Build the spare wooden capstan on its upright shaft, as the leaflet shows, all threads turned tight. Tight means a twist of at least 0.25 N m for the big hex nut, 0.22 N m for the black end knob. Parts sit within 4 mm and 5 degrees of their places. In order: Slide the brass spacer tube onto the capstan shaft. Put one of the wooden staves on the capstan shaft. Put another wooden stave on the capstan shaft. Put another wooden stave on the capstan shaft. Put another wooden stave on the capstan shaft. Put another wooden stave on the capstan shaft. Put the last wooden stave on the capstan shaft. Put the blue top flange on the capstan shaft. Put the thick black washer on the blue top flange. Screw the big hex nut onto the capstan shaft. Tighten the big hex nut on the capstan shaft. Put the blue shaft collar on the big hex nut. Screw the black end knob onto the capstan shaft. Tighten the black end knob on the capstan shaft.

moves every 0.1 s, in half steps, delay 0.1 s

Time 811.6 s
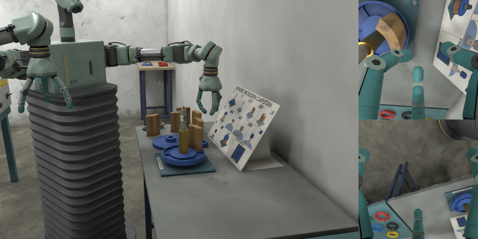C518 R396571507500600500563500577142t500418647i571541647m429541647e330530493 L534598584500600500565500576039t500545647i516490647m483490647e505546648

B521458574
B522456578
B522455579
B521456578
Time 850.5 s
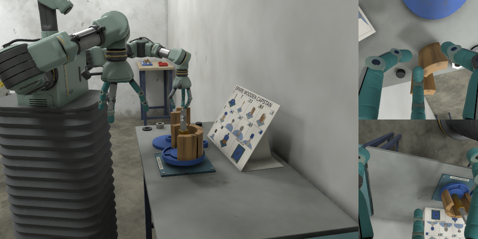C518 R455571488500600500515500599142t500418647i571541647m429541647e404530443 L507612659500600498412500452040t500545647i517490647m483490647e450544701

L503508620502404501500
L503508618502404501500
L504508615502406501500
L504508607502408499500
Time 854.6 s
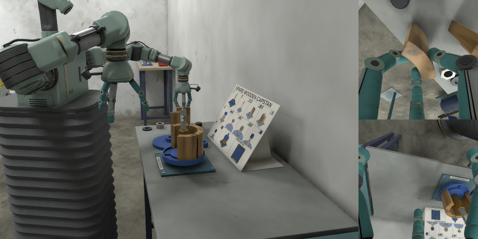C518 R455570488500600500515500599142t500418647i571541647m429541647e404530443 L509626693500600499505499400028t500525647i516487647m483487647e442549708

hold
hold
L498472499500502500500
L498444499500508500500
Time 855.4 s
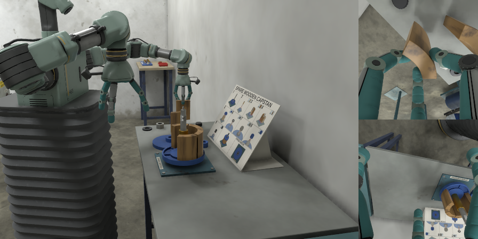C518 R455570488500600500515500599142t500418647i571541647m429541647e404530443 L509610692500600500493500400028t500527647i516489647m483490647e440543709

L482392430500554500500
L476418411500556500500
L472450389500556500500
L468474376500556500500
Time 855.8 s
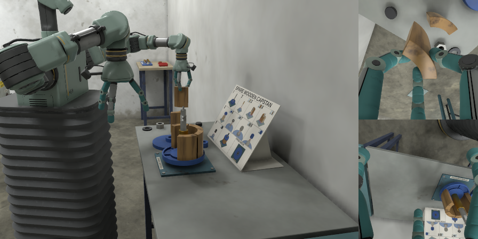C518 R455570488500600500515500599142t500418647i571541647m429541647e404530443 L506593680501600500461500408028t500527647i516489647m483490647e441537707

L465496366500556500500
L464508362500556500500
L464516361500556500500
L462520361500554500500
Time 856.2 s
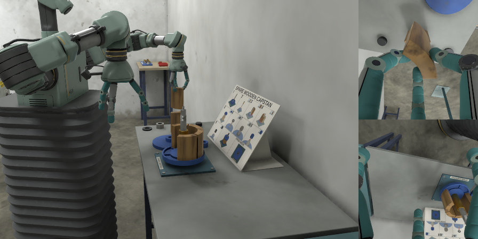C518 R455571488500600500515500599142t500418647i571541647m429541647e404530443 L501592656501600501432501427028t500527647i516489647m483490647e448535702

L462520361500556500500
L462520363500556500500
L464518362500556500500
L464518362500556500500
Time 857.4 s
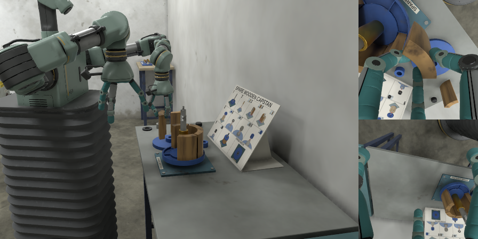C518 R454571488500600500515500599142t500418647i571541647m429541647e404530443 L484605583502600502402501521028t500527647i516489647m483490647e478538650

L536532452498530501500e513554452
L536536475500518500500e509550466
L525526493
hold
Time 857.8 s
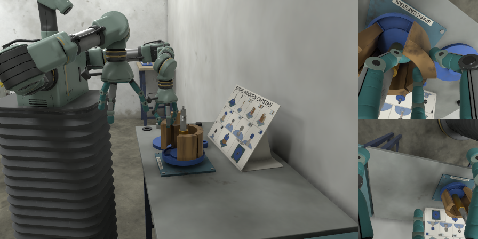C518 R455571488500600500515500599142t500418647i571541647m429541647e404530443 L490611574501600501407500537028t500527647i516489647m483490647e480546643

L501500502499500498500
hold
hold
hold
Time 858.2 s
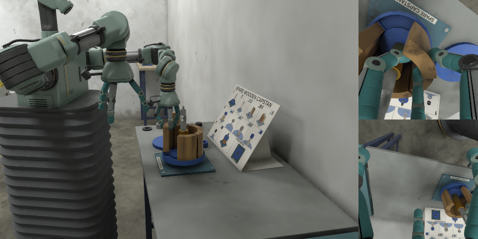C518 R454571488500600500515500599142t500418647i571541647m429541647e404530443 L490612574502600501407501538028t500527647i516489647m483490647e480546643

hold
L499496504
L500496506
hold
hold
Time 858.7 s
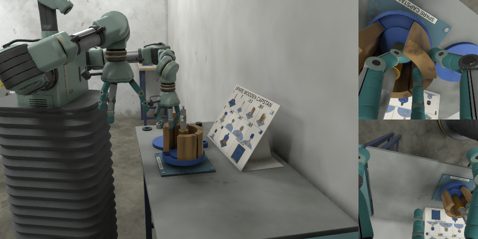C518 R455571488500600500515500599142t500418647i571541647m429541647e404530443 L491612574502600501407501538028t500527647i516489647m483490647e480546643

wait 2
L499498502498500499500
L499500504496500499500
L499502504
L499504502
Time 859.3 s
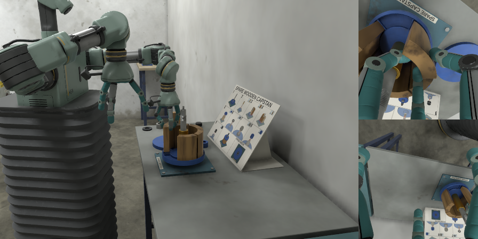C518 R454571488500600500515500599142t500418647i571541647m429541647e404530443 L491612575502600500407502538028t500527647i516489647m483490647e480547644

L496506501
L496508501
L497508503
L499510502
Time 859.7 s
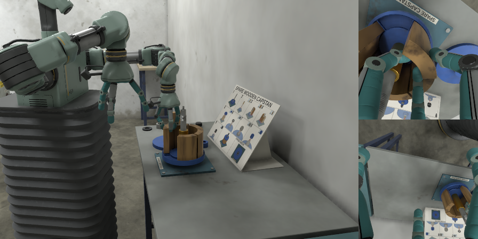C518 R454571488500600500515500599142t500418647i571541647m429541647e404530443 L491614574502600500407502538028t500527647i516489647m483490647e480549644

L499510502
L499512502
hold
hold
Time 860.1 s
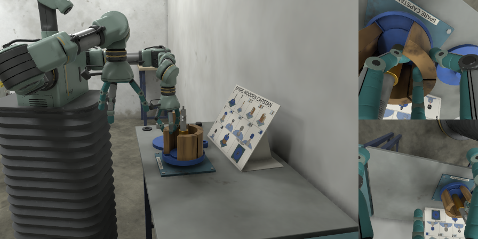C518 R454571488500600500515500599142t500418647i571541647m429541647e404530443 L491616574502600500407502538028t500527647i516489647m483490647e480550644

L499496502
hold
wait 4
Lt500515500i501502500m501501500
Li501503499m501502500
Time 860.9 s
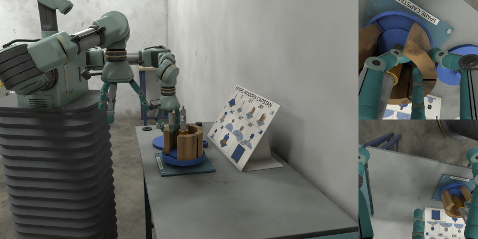C518 R454571488500600500515500599142t500418647i571541647m429541647e404530443 L491616574502600500407502538029t500529647i516490647m483490647e480550644

Lt500515499i502503499m501502500
L497498503t500516498i501501499m500501500
Lt500508499i500499500m499500500
Lt500502501m499499500
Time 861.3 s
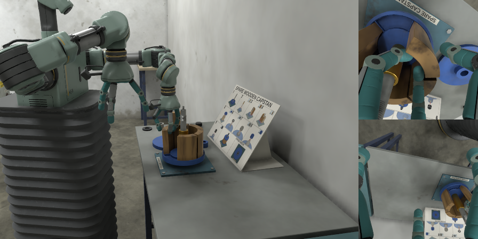C518 R454571488500600500515500599142t500418647i571541647m429541647e404530443 L491616574502600500407502538041t500549645i517492646m484491647e480550644

Lt500497501m499498500
Lt500497501i500499501
Lm500499500
hold
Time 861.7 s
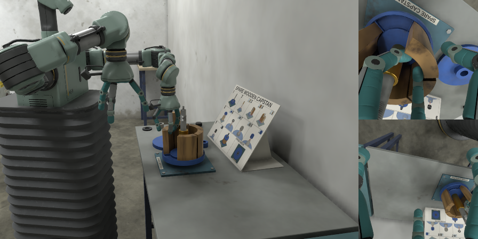C518 R454571488500600500515500599142t500418647i571541647m429541647e404530443 L491616575502600500407502538040t500546646i517490647m483490647e480550644

Lm500501500
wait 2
L502498499
L508492498m500501500
L506474498
L504454507
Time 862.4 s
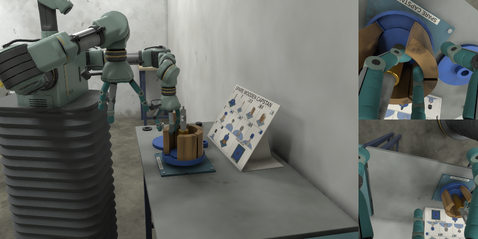C518 R455571488500600500515500599142t500418647i571541647m429541647e404530443 L492615574502600500407502538040t500545647i517490647m483491647e480549644

L501446531499498498500
L501454562500496500500
L506472598498492501500
L508488627499492502500
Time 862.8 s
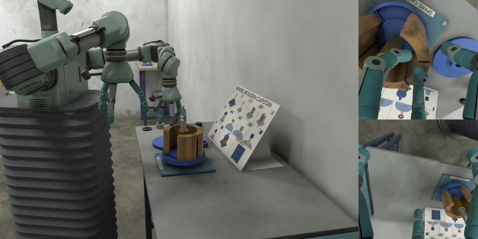C518 R454571488500600500515500599142t500418647i571541647m429541647e404530443 L493607583502600499407502536040t500545647i517490647m483491646e478543652

L508502643501490502500e463514623
L507508648501492502500e455524624
L507512646500492500500
L509512645500492500500
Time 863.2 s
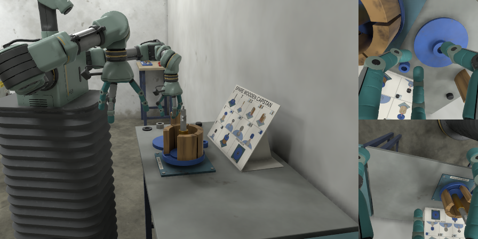C518 R455570488500600500515500599142t500418647i571541647m429541647e404530443 L495608608502600499405502531040t500545647i517490647m483491646e470546675

L509514645502490499500
L509514645502490501500
L509512645501492502500
L509512645501492502500
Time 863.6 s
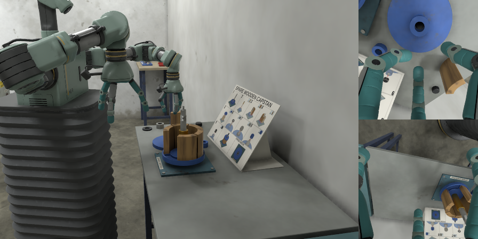C518 R454571488500600500515500599142t500418647i571541647m429541647e404530442 L497611634501600499403501525040t500545647i517490647m483491646e458549694

L509512645500492500500
L508514643502490499500
L508512637502490499500
L506514623502492501500
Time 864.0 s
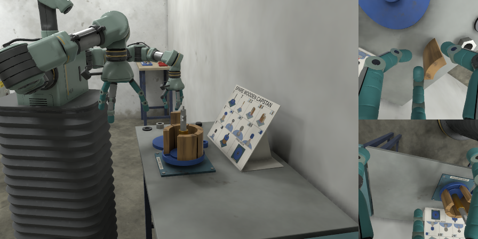C518 R454570488500600500515500599142t500418647i571541647m429541647e404530443 L499614659501600499402501520040t500545647i517490647m483491646e445551706

L504520593500494500500
L503526560500496500500
L500520529
L499508511502498499500
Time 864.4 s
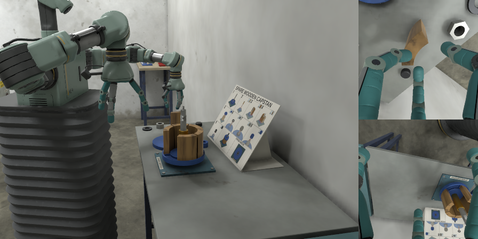C518 R455570488500600500515500599142t500418647i571541647m429541647e404530443 L499618672500600499401500517040t500545647i517490647m483491646e439553710

hold
hold
hold
hold
hold
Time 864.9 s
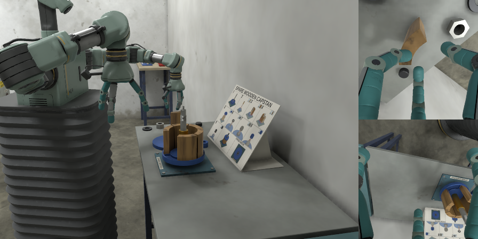C518 R455570488500600500515500599142t500418647i571541647m429541647e404530443 L499618673500600500401500516040t500545647i517490647m483491646e439553710

L499496496
hold
hold
L498498499
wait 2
Lt500485501i508496499
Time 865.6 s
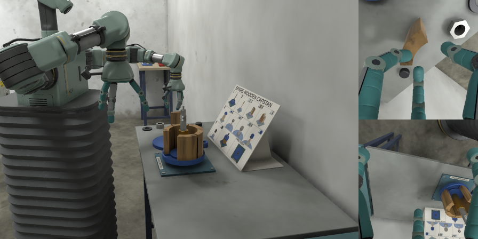C518 R455571488500600500515500599142t500418647i571541647m429541647e404530443 L499618672500600500401500516040t500545647i517490647m483491646e439553710

Lt500487502
Lt500486501i508495500
Lt500485499i510494501
Lt500487498i511493500
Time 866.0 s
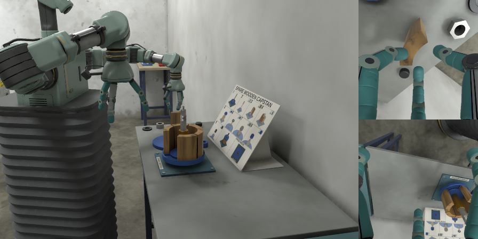C518 R455571488500600500515500599142t500418647i571541647m429541647e404530443 L499618672500600500401500516036t500531648i524486646m483491646e439553710

Lt500490499i511494500
Li510494500
hold
hold
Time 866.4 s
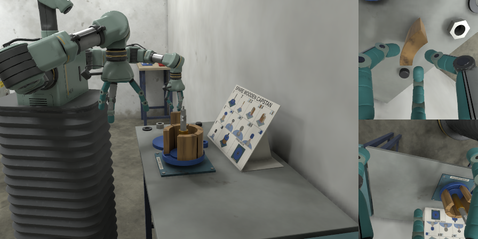C518 R455571488500600500515500599142t500418647i571541647m429541647e404530443 L499618672500600500401500516037t500519647i536479647m483491646e439553710

L496506499
L496516501
L496526501
L498528499
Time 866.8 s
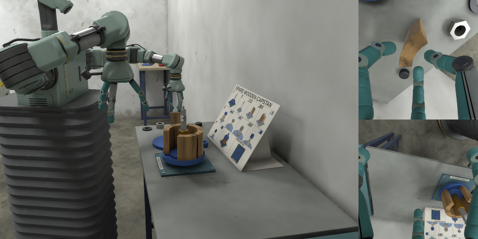C518 R455571488500600500515500599142t500418647i571541647m429541647e404530443 L499620672500600500401500517039t500519647i539478647m483491646e439554710

L499526496
L500520494
L500512494
L498506494
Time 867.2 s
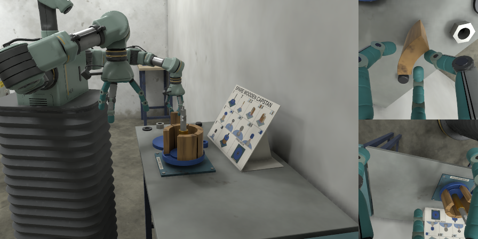C518 R455571488500600500515500599142t500418647i571541647m429541647e404530443 L500625672500600500401500516039t500519647i539478647m483491646e440556709

hold
hold
hold
L499498498i489506500
hold
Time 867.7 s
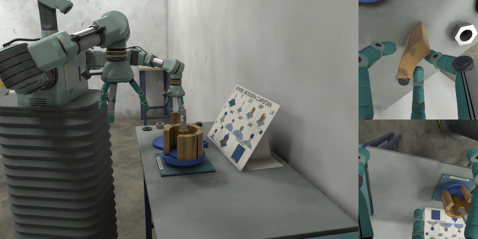C518 R455570488500600500515500599142t500418647i571541647m429541647e404530443 L500626671500600500401500516039t500519647i539478647m483491646e440556709

Li489506500
Li490506500
hold
Li494504499
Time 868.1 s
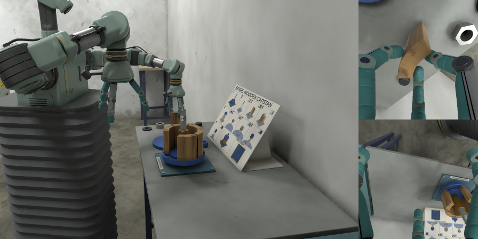C518 R455571488500600500515500599142t500418647i571541647m429541647e404530443 L500626671500600500401500516030t500519647i527484647m483491647e441556709

Lt500500499i492505498m501498500
Li490507497
Li488508495m502496500
Lt500498499i486509494m503495500
Lt500497499m504493500
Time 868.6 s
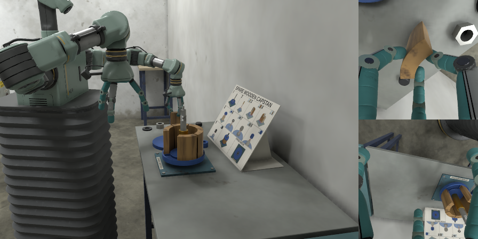C518 R455571488500600500515500599142t500418647i571541647m429541647e404530443 L500626671500600500401501516029t500520646i525486647m482492647e441556709

Lt500496499i485508494m505492500
hold
L498492499
L495474497501502502500
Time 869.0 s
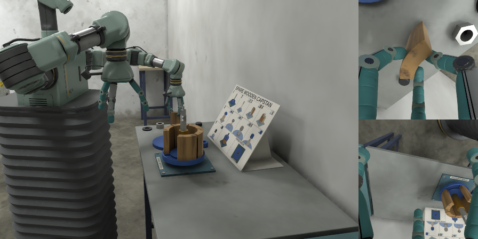C518 R454570488500600500515500599142t500418647i571541647m429541647e404530443 L500626671500600500401501516028t500519646i524485647m483490647e441556709

L493452490500506500500
L481438462500514500500
L464440427500522500500
L449452394500530500500
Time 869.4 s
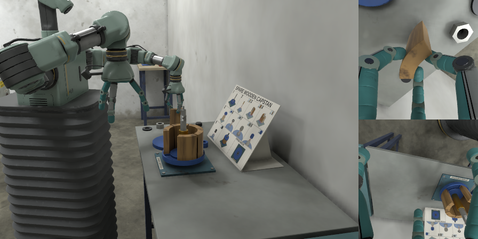C518 R455570488500600500515500599142t500418647i571541647m429541647e404530443 L498619667500600500402500522029t500519646i524485647m483490647e441553709

L439466376500534500500
L434476367498536501500
L433482363499538502500
L433484363499538502500
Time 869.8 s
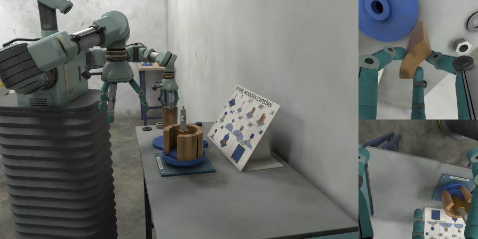C518 R454571488500600500515500599142t500418647i571541647m429541647e404530443 L488613646500600500409500541029t500519646i524485647m483490647e449551703

L433484363500538500500
L433484363500538500500
L435482363498538501500
L439484361498538501500
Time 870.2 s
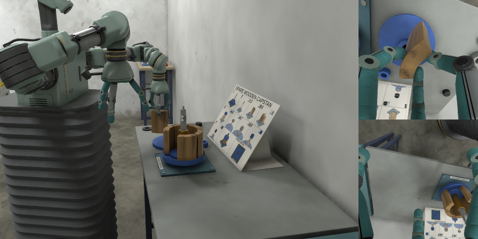C518 R455571488500600500515500599142t500418647i571541647m429541647e404530443 L476611621500600500421500561029t500519646i524485647m483490647e463548687

L443484360498538501500
L453484358498538501500e569490357
L460482355498538501500e559492350
L477484355498538501500e546498349
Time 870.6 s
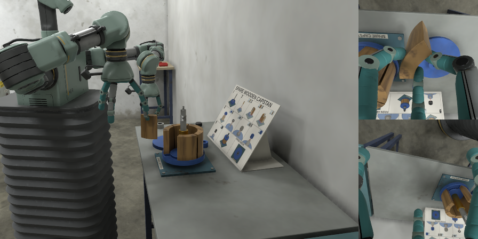C518 R455571488500600500515500599142t500418647i571541647m429541647e404531443 L467608596500600500438500578029t500519646i524485647m483490647e476545662

L494482358498538501500e533500355
L523486371498538501500e520510369
L552486383498538499500e512522390
L581490398498536499500e506532405
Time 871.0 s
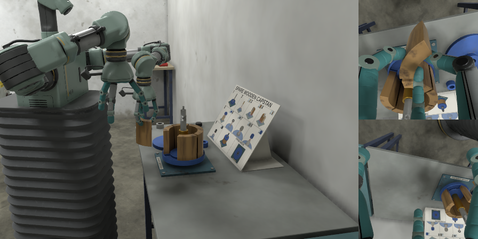C518 R454571488500600500515500599142t500418647i571541647m429541647e404530443 L468606571499600500457500591029t500518646i524485647m483490647e480546638

L600494413498536499500
L603502445498534499500
L592512480498530499500
L571526509499520498500
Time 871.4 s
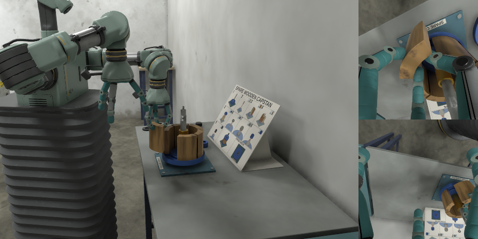C518 R455571488500600500515500599142t500418647i571541647m429541647e404530443 L484606556499600499478500598029t500518646i524485647m483490647e481551627

L548534523499512498500
L527526521499506498500
L510512514
hold
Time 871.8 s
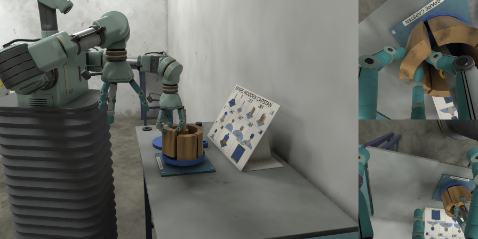C518 R455571488500600500515500599142t500418647i571541647m429541647e404530443 L493611559499600499486501599029t500518646i524485647m483490647e480557629

hold
hold
hold
hold
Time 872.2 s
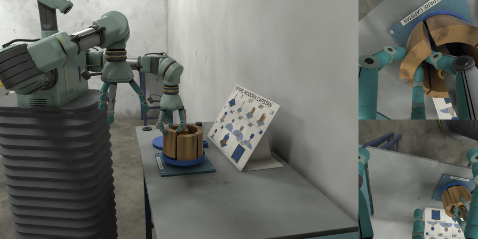C518 R454571488500600500515500599142t500418647i571541647m429541647e404530443 L493611559500600499486501599029t500518646i524485647m483490647e480557629

L499496504
L498496507
hold
hold
hold
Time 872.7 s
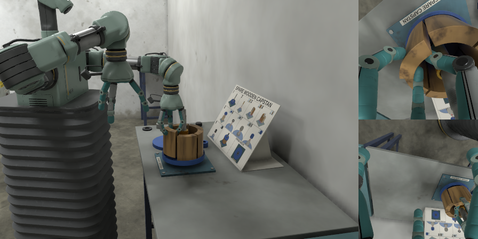C518 R454571488500600500515500599142t500418647i571541647m429541647e404530443 L493611559500600499486501599029t500518646i524485647m483490647e480557629

hold
L501498504497500497500
L501502504
L502504506497500497500
L499506504
L499506502
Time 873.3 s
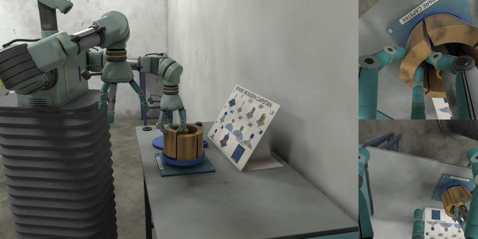C518 R454571488500600500515500599142t500418647i571541647m429541647e404530443 L494612560501600498486502599029t500518646i524485647m483490647e480558631

L497508503
L499510502
L497510503
L499510502
